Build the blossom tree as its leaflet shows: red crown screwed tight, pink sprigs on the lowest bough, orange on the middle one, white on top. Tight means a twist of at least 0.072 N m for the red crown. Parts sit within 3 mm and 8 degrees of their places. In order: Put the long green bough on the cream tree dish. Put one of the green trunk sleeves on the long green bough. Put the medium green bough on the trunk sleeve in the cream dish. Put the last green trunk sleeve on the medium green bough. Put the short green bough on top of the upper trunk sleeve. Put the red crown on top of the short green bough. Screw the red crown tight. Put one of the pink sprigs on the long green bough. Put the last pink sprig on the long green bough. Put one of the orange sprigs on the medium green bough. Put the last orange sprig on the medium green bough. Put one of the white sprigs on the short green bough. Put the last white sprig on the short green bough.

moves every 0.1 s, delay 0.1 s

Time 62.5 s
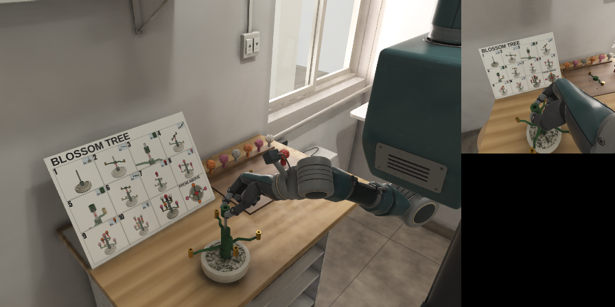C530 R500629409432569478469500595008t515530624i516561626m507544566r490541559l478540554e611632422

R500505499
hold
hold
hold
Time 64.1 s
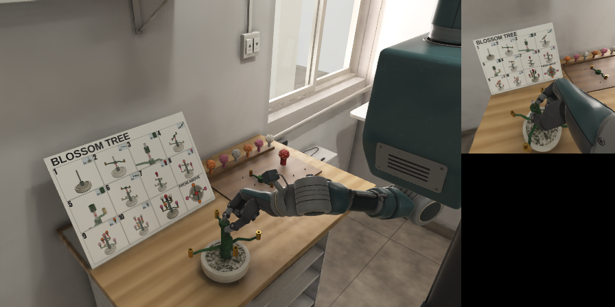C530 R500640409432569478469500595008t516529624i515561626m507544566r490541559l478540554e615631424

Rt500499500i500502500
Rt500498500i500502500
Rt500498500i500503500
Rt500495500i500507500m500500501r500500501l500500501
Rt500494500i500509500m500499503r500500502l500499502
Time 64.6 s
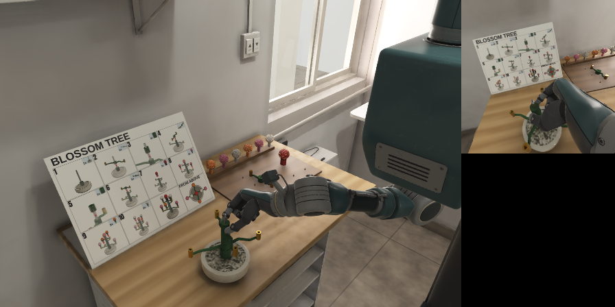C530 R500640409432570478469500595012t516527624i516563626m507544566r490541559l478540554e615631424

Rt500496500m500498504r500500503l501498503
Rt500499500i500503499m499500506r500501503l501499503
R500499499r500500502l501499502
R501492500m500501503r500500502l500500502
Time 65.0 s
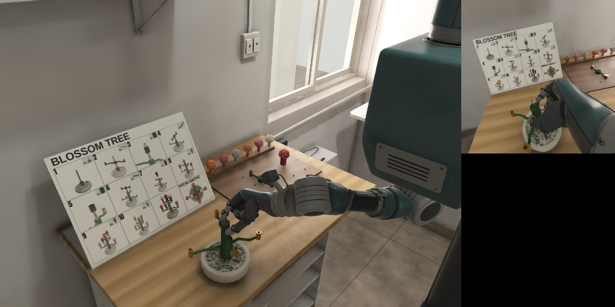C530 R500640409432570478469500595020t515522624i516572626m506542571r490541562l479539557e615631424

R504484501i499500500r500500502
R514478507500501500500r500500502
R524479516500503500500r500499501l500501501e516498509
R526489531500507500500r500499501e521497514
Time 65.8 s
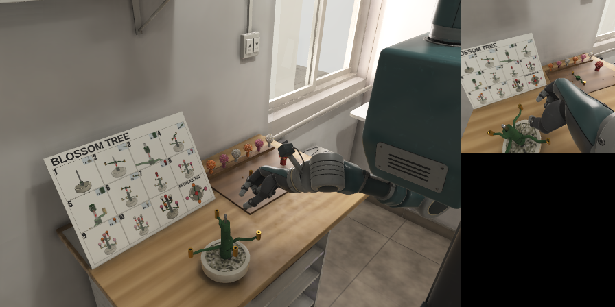C530 R512633427430570487482501598020t515522624i515572625m507543574r490540566l478539559e624630429

R515519550501511499500e518494516
R515521550500510499500e517493517
R514521549500510499500e515493517
R514522549500510499500
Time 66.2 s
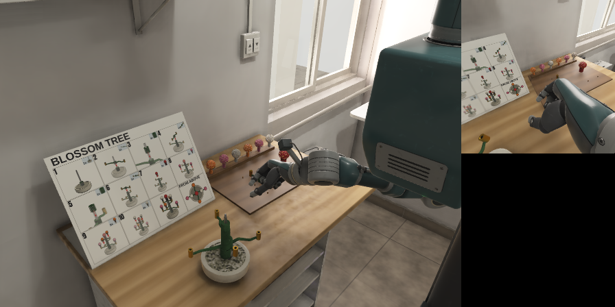C530 R518641448430571498497501600020t515522624i515572625m507543574r490540566l478539559e632627436

R513521549500510499500
R513521549500510499500
R513521549500511498500e503495512
R512521549500512498500e499496512
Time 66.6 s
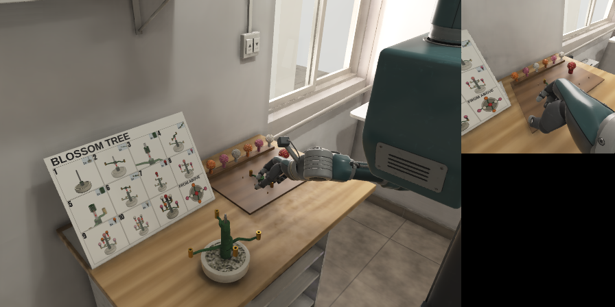C530 R524650469431572507511501599020t515522624i515572625m507543574r490540566l478539559e636625441

R511521548501512499500e496498511
R510519544501511499500
R508516539500510499500
R505511529500508499500
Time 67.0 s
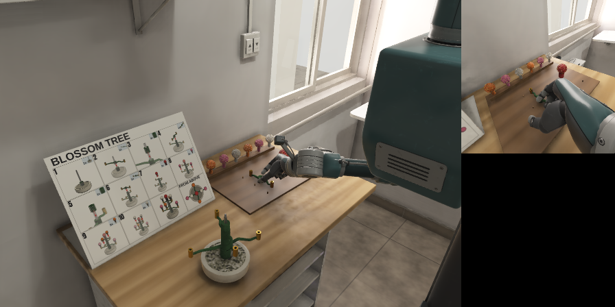C530 R528659489435574518527500596020t515522624i515572625m507543574r490540566l478539559e634624446

R504508518500505499500
R502504508
R501501503
hold
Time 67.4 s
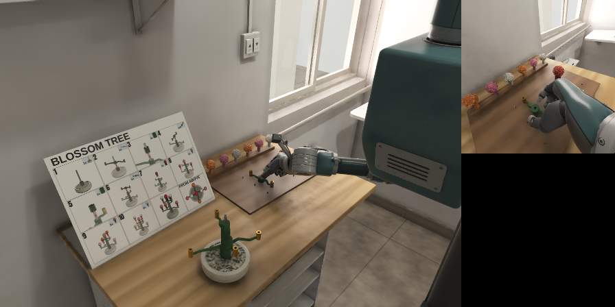C530 R530663499437574523534500594020t515522624i515572625m507543574r490540566l478539559e632624447

hold
hold
R498503502
R497507506
R497511507
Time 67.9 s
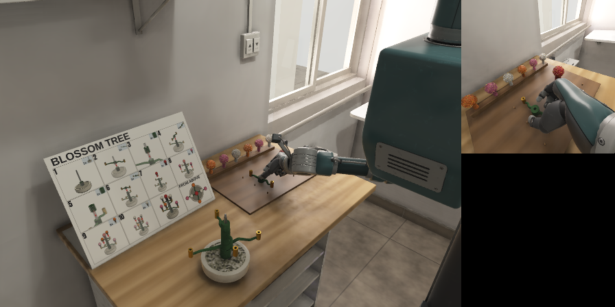C530 R530663500437574523534500594020t515522624i515572625m507543574r490540566l478539559e631624447

R498514505500499500500
R499513502e498499503
R500511500
R501506499
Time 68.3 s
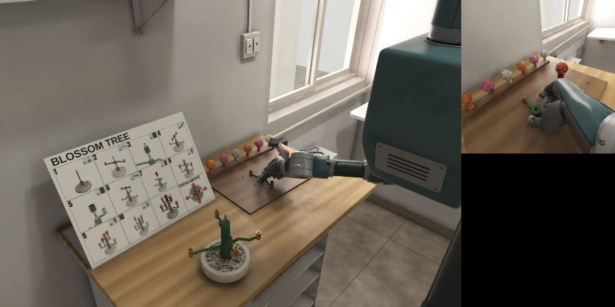C530 R529668502437574522533501594020t515522624i515572625m507543574r490540566l478539559e630624448

hold
hold
hold
R500500499t499506500i500495500
R500501499500501500500t500511500i501489500
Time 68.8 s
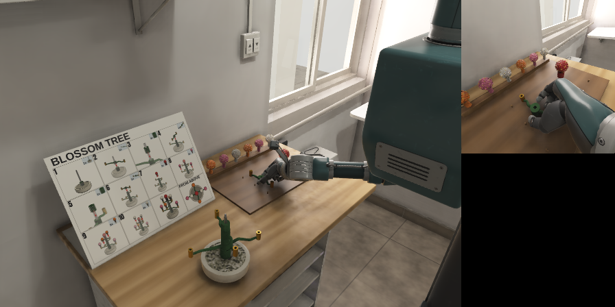C530 R529670502437574522533500594020t515523624i515572625m507543574r490540566l478539559e630624448

Rt500503500i501497500
Rt500507498i501493498m500500498r500500498l501500498
Rt500506498m500500497r500500497
Rt500504499i500496499m500500497r500500497l501500497
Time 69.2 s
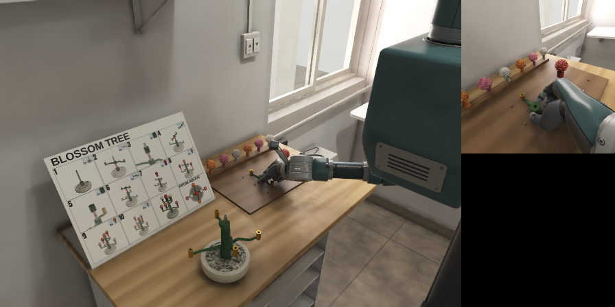C530 R529671502437574522534501594009t516530624i516564625m507543573r490540565l479539558e629625447

Ri500497500m500500497r500500497
Rm500500497l500500498
Rr500501498l500501498
hold
R500498498
R500491498
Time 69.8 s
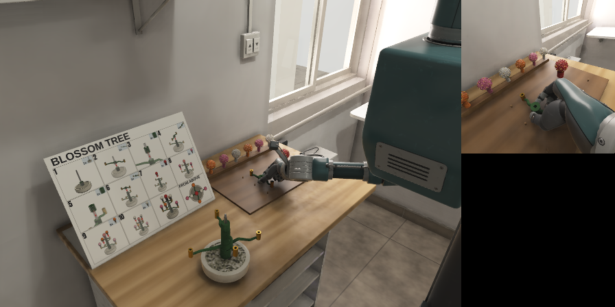C530 R529671502437574522534501594009t516530624i516564625m507543568r490541561l479540555e629625447

R499483497501499500500
R496475488501495500500
R493472475500490500500e511495506
R489473461500486500500e513494507
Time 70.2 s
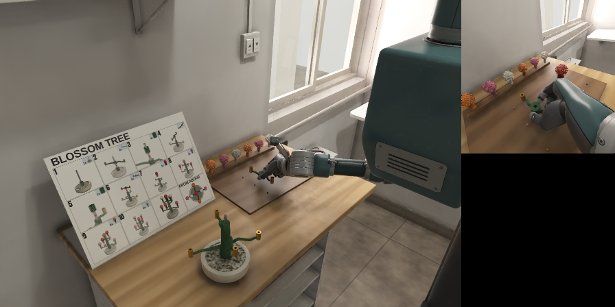C530 R528665501436574521531500595009t516530624i516564625m507543568r490541560l479541555e631624448

R486477453500482499500
R484479449500481500500
R484479449500481500500
R484478449500482500500e501497505
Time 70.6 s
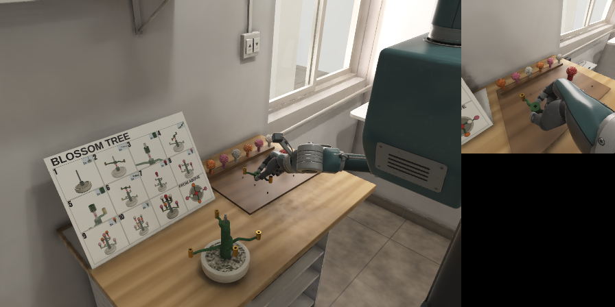C530 R523655483434574506509500600009t516530624i516564625m507543568r490541560l479541555e635622449

R484478449500482500500e497498506
R484479449500482500500e495499506
R484479450500481500500e492499507
R484479454500480500500e491498511
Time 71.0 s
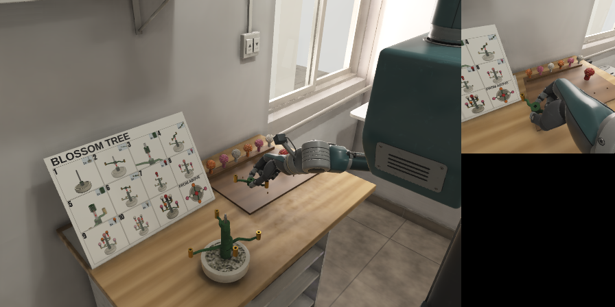C530 R517646461434575489484500599009t516530624i516564625m507543568r490541560l479541555e634622451

R485480457500479500500e489497513
R486481460500480500500e488496515
R486480461500480500500t499504499i500496499
R483479459499480500500t499505499i500495499m500501499r500501499
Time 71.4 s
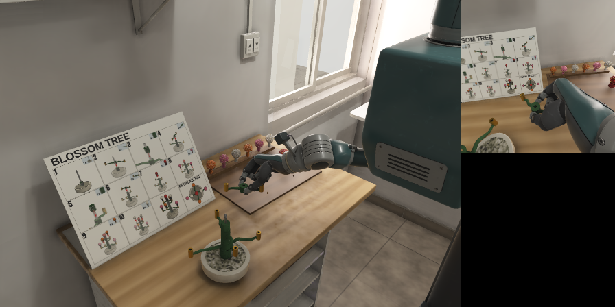C530 R511638443440575472457500590009t516530624i516564625m507543568r490541560l479541555e629621455

R480478456499480500500t500506499i501494499m500501498r500501498l500500499
R478479456500482500500t501505499i501495499e465500508
R479481460500484500500t501506499i501493498m500500498l500500499
R484486471500489500500r500500499
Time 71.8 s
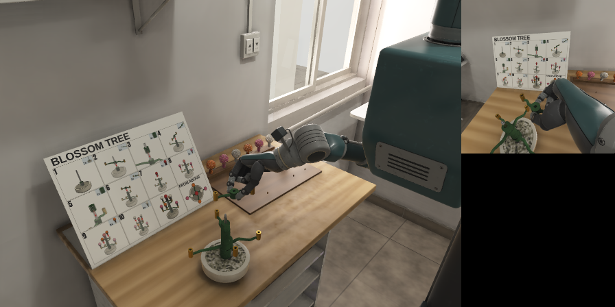C530 R504629426450574456435500576009t515531624i516564625m507544566r490542559l478541554e617621458

R490491480500492500500i501494499
R496496490t500504499i500497499
R498498495m500500502r500500501
Rl501500501
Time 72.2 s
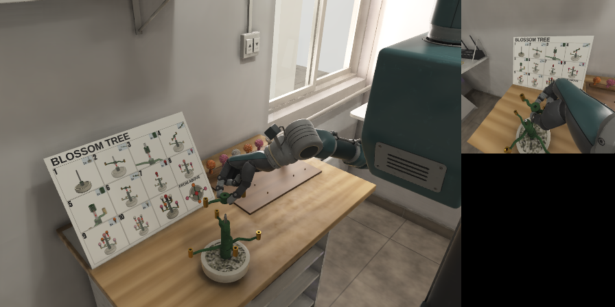C530 R500625417455575451426500567009t515530624i515564625m507544565r490542558l478541553e608621459

Rr500500502
hold
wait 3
R501500499
hold
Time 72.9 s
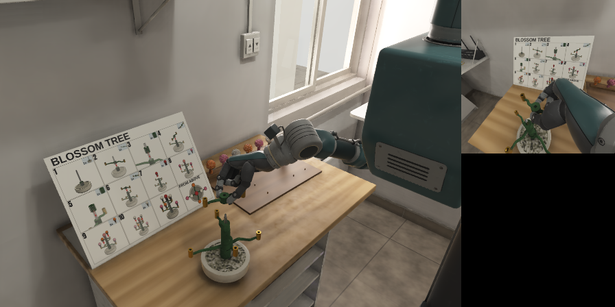C530 R499625416455574450426500567009t515530624i515564625m507544567r490542560l479541554e608621459

hold
hold
R501502490500499500500
R503503482
R504504478500499500500
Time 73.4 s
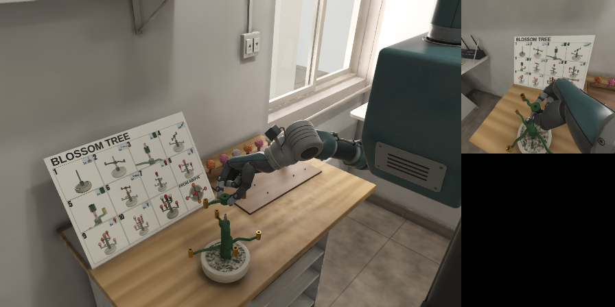C530 R500626415456574450425500567009t515530624i515564625m507544567r490542560l479541554e608621458

R504504481500499500500
R501505488
R499506494500499500500
R498507498e500499503
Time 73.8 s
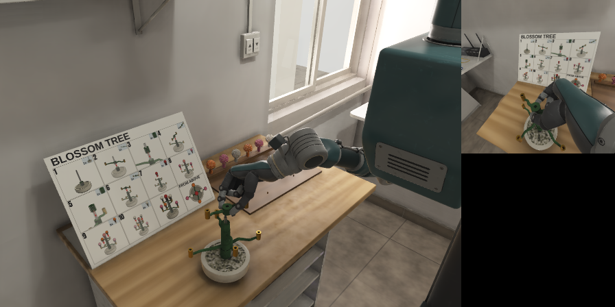C530 R501628409456574449425500566009t515530624i515564625m507544567r490542560l479541554e608624454

R498508499
R499508500
R500507499
R501504498
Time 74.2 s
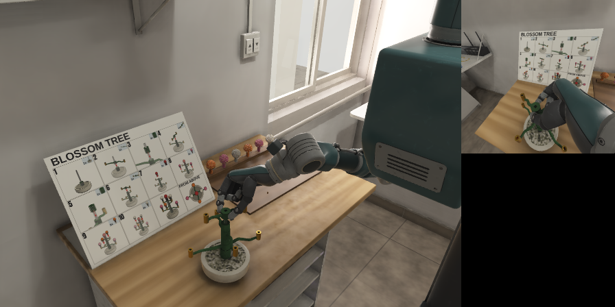C530 R500631409456574449424500565009t515530624i515564625m507544567r490542560l479541554e609624454

hold
hold
R500500499
hold
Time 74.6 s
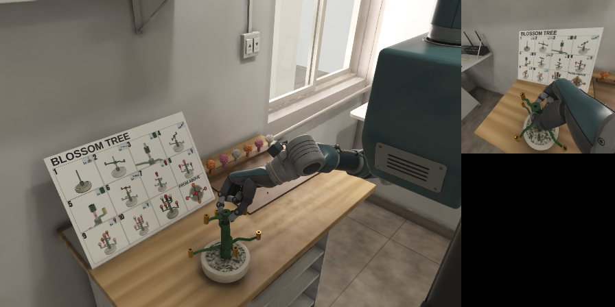C530 R501631408456574449424500565009t515531624i515564625m507544567r490542560l479541554e609624454

hold
R500504499
R500509499
R500510498
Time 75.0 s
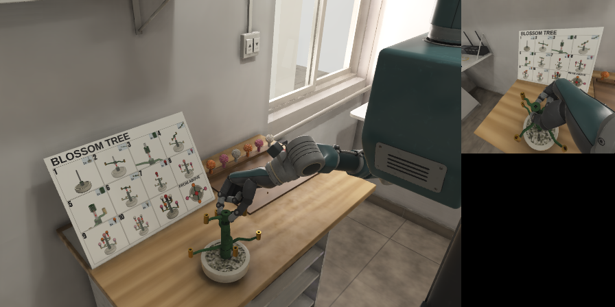C530 R501632409456574449424500565009t515531624i515564625m507544567r490542560l479541554e609624454

R500508499
hold
R501502499
hold
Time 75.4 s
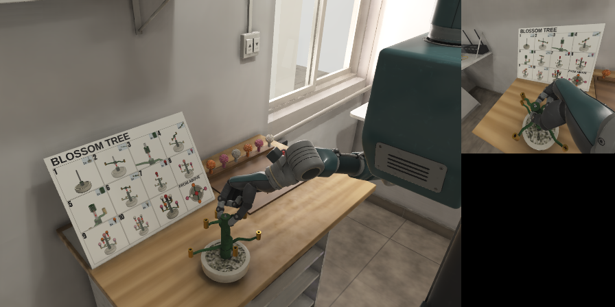C530 R501635409456574449424500565009t515531624i515564625m507544567r490542560l479541554e611624453

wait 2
Rt500501500i500499500
Rt500499500i500501500
Rt500498500i500501500
Rt500498500i500502500
Rt500497500i500502500
Rt500494500i500505500m500500501r500500501l500500501
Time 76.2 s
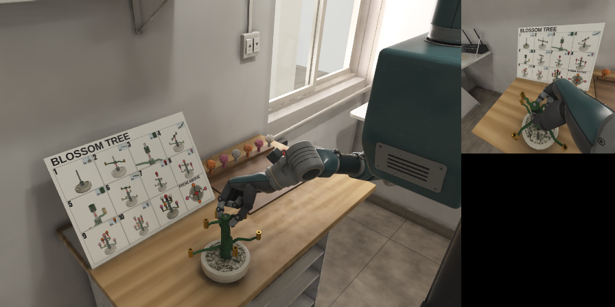C530 R501635409456574449424500565012t515529624i515567625m507544567r490542560l479541554e611624453

Rt500494500i500504500m500499503r500500502l500499502
Rm500498504l500500503
R500498499i500501500m499500505r499500502l500500502
R500492499r499500502l500500502
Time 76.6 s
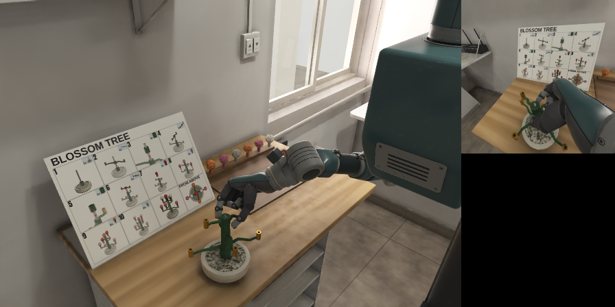C530 R501635409456574449424500565019t515523624i515571625m507543571r490542562l479540557e611624453

R503484502m500500502r500500502
R509478511m500500501
R517478523501499498500m500500501r500499501l500499501e510486527
R522486537503496495500r500499501e515476541
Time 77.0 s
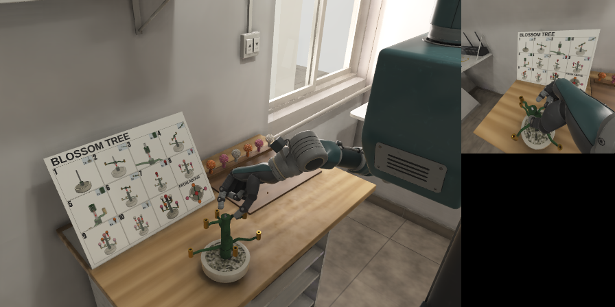C530 R503629412456574449424500565020t515522624i515572625m506543573r490542564l479540558e611623455

R524496548506493491500r500499501e519468548
R523503552507491489500r500499501e520463547
R521504551508490488500e518461543
R520506552508491487500e517460537
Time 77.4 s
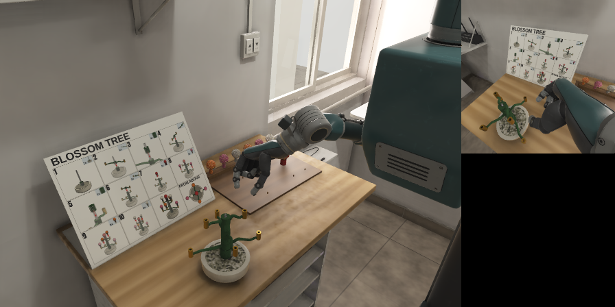C530 R513628431471583452418505558020t515522624i515572625m506543574r490540566l478539559e618611473

R520508554507491487500
R521510556507492488500
R520511557506492490500
R520511557506493491500
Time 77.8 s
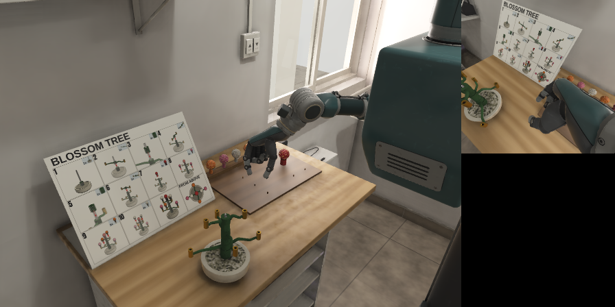C530 R522632454492591459413514548020t515522624i515572625m506543574r490540566l478539559e625596486

R519511557506493491500
R519511556507493490500
R518512555507492489500
R519512555507491488500
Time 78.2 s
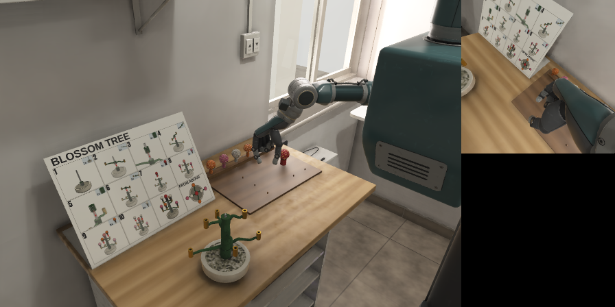C530 R530637478508594467411522541020t515522624i515572625m506543574r490540566l478539559e630587491

R520511555507491488500
R521510556508492489500
R521509555508492489500
R522508554508492489500
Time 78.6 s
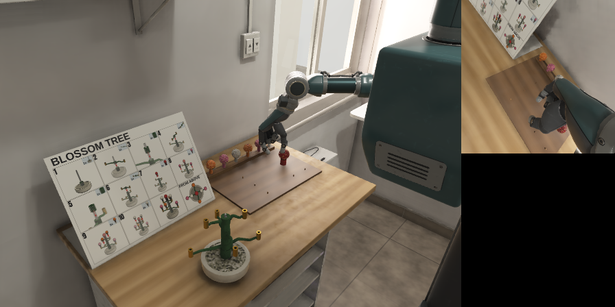C530 R539642502526594478411532532020t515522624i515572625m506543574r490540566l478539559e629582493

R521507552507492489500
R519506546506493490500
R516505538506494492500
R512503527505495494500
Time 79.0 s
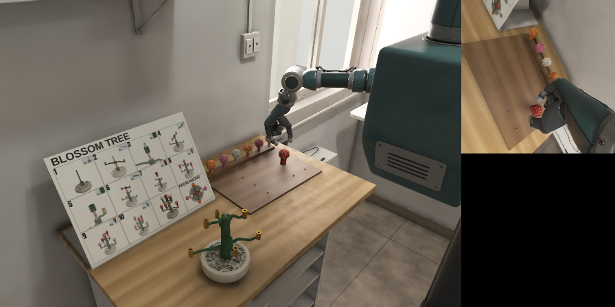C530 R547645524541591489413542526020t515522624i515572625m506543574r490540566l478539559e625580495

R509501518503497496500
R504500508e497496502
hold
R500499499501500500500
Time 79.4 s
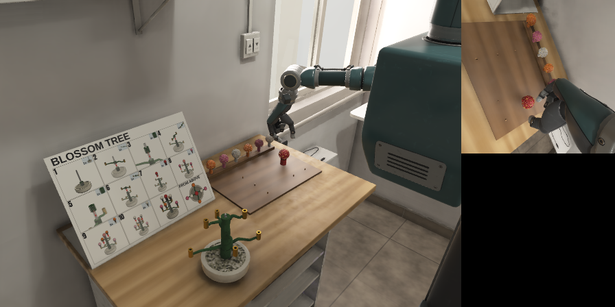C530 R550646531546589494414546524020t515522624i515572625m506543574r490540566l478539559e623578496

hold
hold
Rt500496501i500505501m500500504
Rt499486502i501516502m499505523
Rt500475501i503525501m498529544
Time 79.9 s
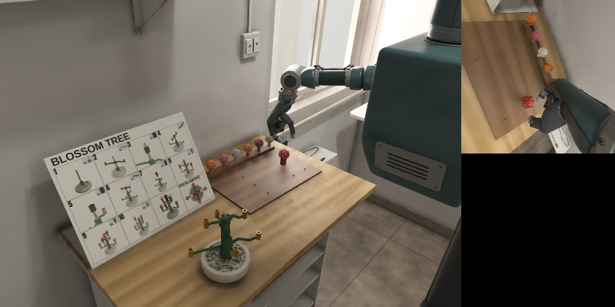C530 R550646531546589495414545525022t515521624i515573626m506543575r490540566l478539559e623578496

Rt500472498i507525498m499552544
Rt500480497i506517497m501551525
Ri505508498m502535506
Rt500496499m501516500
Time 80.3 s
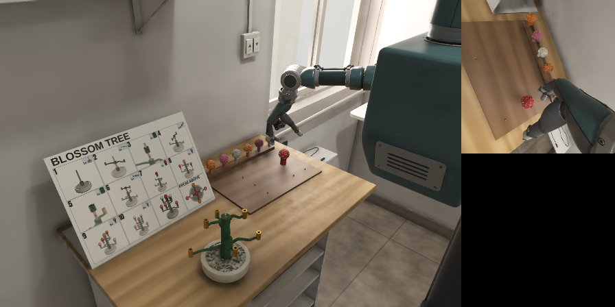C530 R550646531546589495414545525089t515492624i521601626m505590626r490540566l478539559e623578496

Rm501507499
Rt500502501i500498501m500497500
R500504498t500508501i500492501m500490499
R500510498t500512501i500489501m500488500
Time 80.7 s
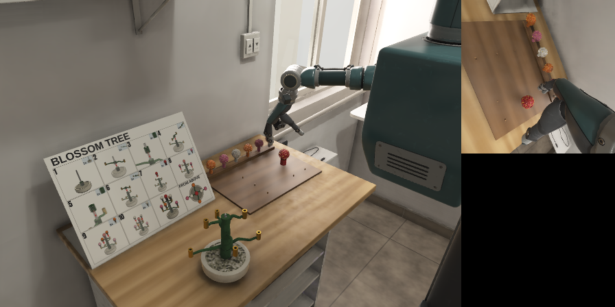C530 R550646531546589495414545525096t515488623i523606624m506605625r490540566l478539559e623578496

R500514498t500513501i500491500m500488500
R499514499i500494498m500488500
R499514498i500492499m500488500
R500514498t500503498i501489500m500495500
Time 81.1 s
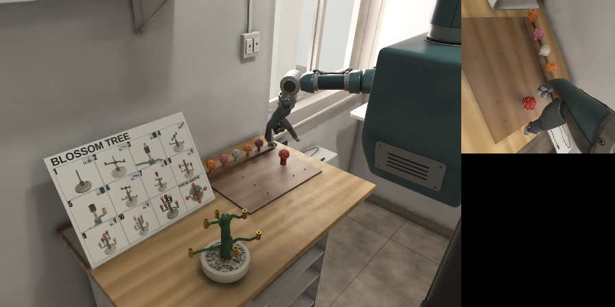C530 R550651531546589494414546525072t515504626i523592626m506588625r490540566l478539559e622580496

R501514498t500508499i501495500m500496500
R500513499t500509500i500495500
R499513499t500502500m500496500
R500512498t500505500i499494500m500495499r500501498l501500499
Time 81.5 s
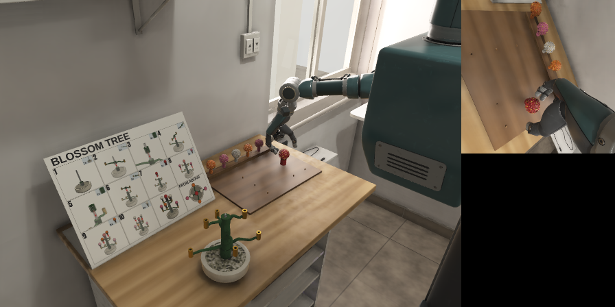C530 R550657531546589494414546525057t515510624i524583625m506581625r490540566l478539559e620582495

R500511498t500500499i500499500m501500500r500500501l501500501
R500510499t500506500i500497500m500499500r500500499l501500500
R500506499t500501500i500501500m500503501r500500501l500500501
Rt500500501i500501500
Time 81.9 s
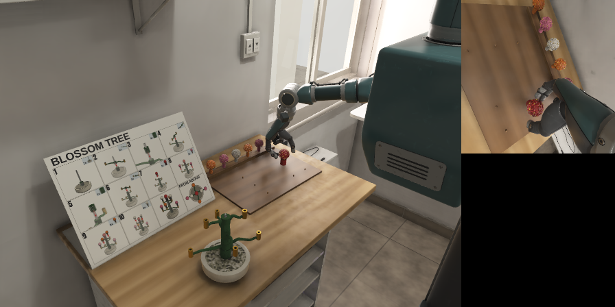C530 R550662531546589494414546525050t515513624i523579625m506579625r490540566l479539559e619585494

Rt500498500
hold
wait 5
Rt500506500i500494500m500494500
Rt500512500i500489500m500488500
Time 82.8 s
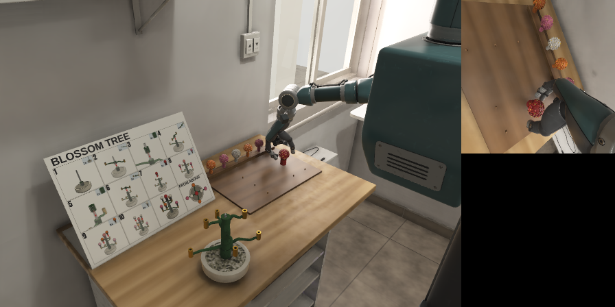C530 R550663531546589495414545525052t515513624i523580625m506580626r490540566l479539560e619585494

Rt500512500i500488500m500487500
Rt500502500i500499500m500498499
Rt500505499i500499499m500499498r500500498l500501498
Rr500500497l501500497
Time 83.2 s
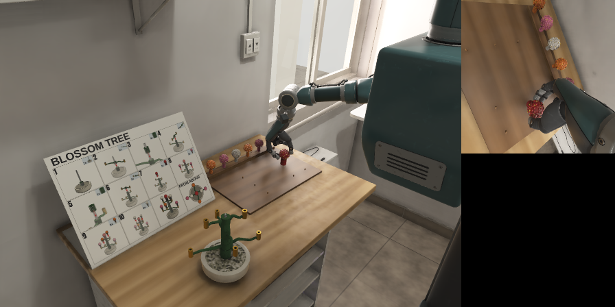C530 R550663531546589495414545525037t515520625i524572626m506572626r490540566l479539560e619585494

Rt501507499i500496499m500496499r500500497l501500497
Rr500500497l500500498
Rr500500497l500500498
Rt500506499l500501498
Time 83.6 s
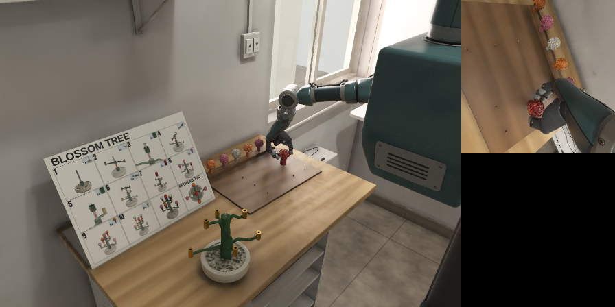C530 R550663531546589495414545525036t515521624i524572625m506572625r490540562l479539556e619585494

R500497499
R500490499r500501498l500501499
R499482497500499500500
R495478485500491500500
